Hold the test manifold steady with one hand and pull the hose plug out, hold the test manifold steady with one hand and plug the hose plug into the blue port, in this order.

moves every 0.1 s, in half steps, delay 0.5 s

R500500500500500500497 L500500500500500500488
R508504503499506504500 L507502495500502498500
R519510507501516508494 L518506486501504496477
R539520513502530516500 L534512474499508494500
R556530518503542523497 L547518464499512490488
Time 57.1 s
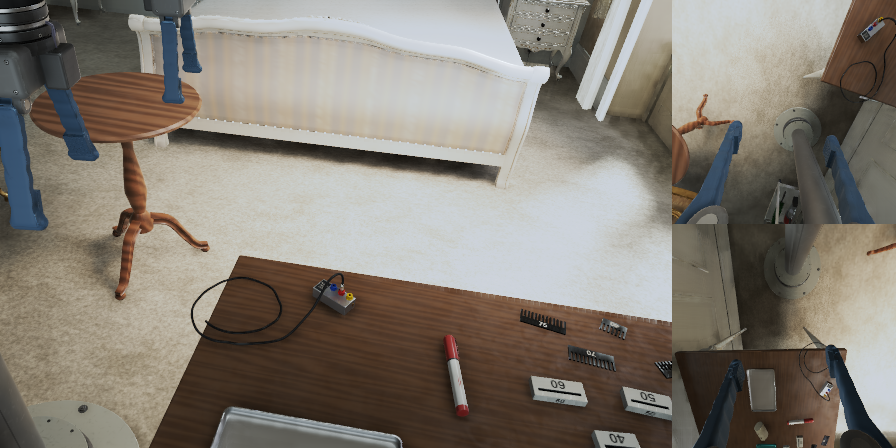C537 R430585372500600500500500600124e411540293 L441592466500600500501500400124e404544539

R571538524504552527500 L559524454500516488500
R581546525508560529500 L568528447498518484488
R587552528512564530500 L570530443498520484500
R589558526516566528495e521574535 L572532443496520483489
R591560529519566527500e515582534 L572534443496520483500
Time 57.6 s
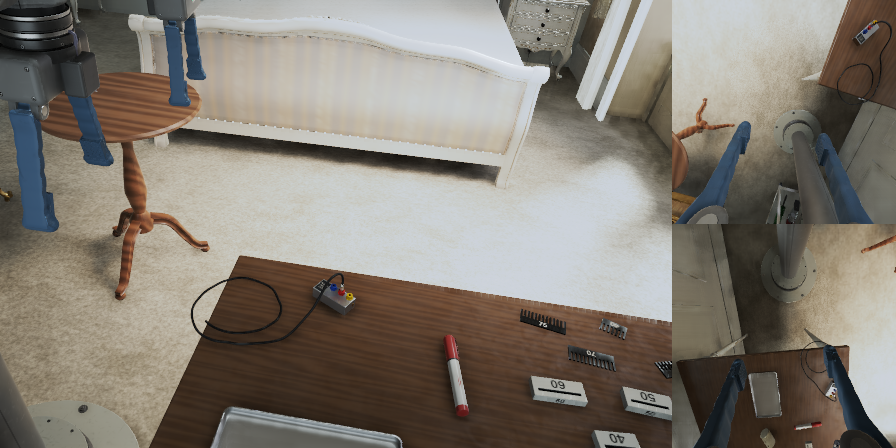C537 R434587373494600501510500599115e412541294 L444593464502600500498500400096e406544538

R591564527521566525497 L572536443497520481488
R591566527523566523500 L572538443497520481500
R589568526525568522497 L570538445497520481488
R589570526528568520500 L568540445494520483500
R587572526530568516497 L568540447494520483489e522524469
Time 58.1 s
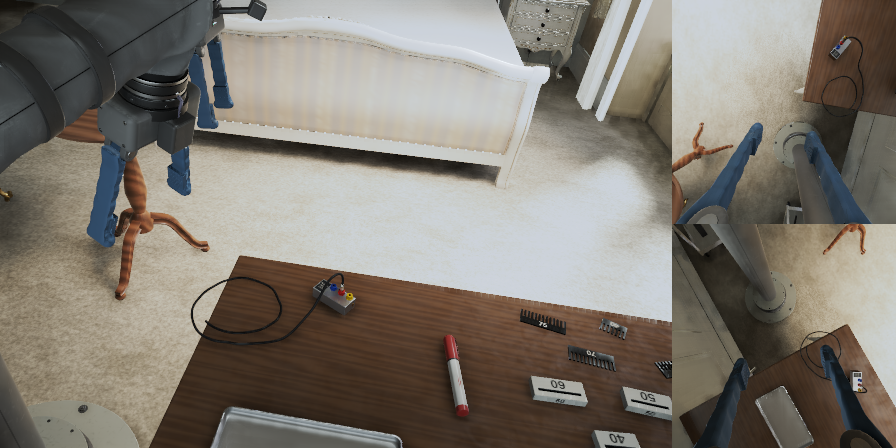C537 R451597379475596515552500586110e418551303 L458599453512599498485500401066e415546530

R587572526533568513500 L566542448492520483500e520520470
R585572526533568509497 L566544448492520483488
R585572528535570507500 L561544450492520483500e516522474
R583570528536570503500 L559544454492520483500e513518476
R579568527536570499500 L557546455492520485500e511522477
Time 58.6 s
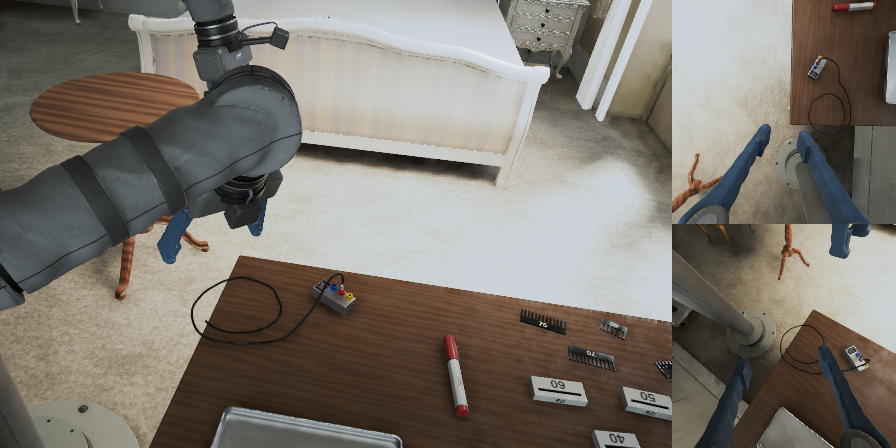C537 R469611385472586544585501552101e420568309 L473607441523597493470500404037e422551521

R575566528535570495500e434622523 L554546457492520485500e511524479
R571566530535570493500 L552548459490520484500e509520481
R567564529536570489500 L548548462490520484500e506524485
R559558528532566486500 L541546465490518484500
R551548525528560486500 L536542471492516487500
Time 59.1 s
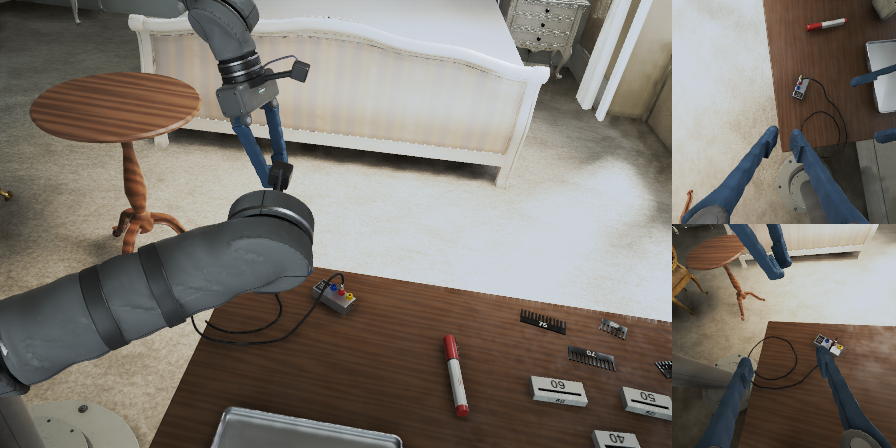C537 R487626390494570571600501507098e414588313 L486616431532594485457500410019e426555515

R540536520522550487500 L527534480493512489500e501516492
R528528514518538488500 L520526485493510491500e501504496
R519516511512528489500 L514518490
R511510506507518493500 L507512493497506495500
R507504505505512495500 L505506497
